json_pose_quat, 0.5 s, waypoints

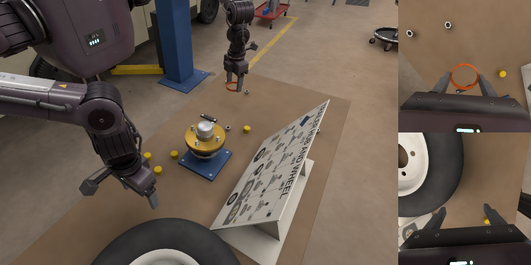R 457 -256 148, 0 1 -100, -100 3 0, 90. L 421 345 131, 1 0 -100, 87 -50 1, 65. Base. Camera 763 -406 664, -41 57 -71, 83 55 -4
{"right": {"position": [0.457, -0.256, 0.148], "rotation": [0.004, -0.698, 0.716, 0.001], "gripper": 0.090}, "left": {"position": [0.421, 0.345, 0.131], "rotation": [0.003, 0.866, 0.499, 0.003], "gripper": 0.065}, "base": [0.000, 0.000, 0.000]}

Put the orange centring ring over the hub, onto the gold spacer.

{"right": {"position": [0.457, -0.257, 0.148]}, "left": {"position": [0.451, 0.174, 0.214], "rotation": [0.003, 0.878, 0.478, 0.001], "gripper": 0.055}}
